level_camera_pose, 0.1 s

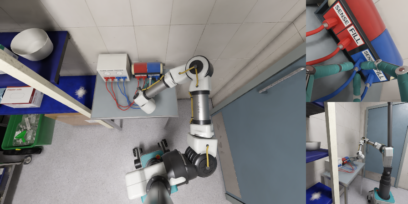R -18 879 515, 4 47 88, 88 -44 19, 17, tips 0 -15 199, 13 7 200, -13 7 200. Base. Camera 945, 0 93 36, 100 0 0
R496720379504547588588456519017t500500500i500500500m500500500 B500500500

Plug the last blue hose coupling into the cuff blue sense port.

R496719378504547588588456519018i501501500m500501500
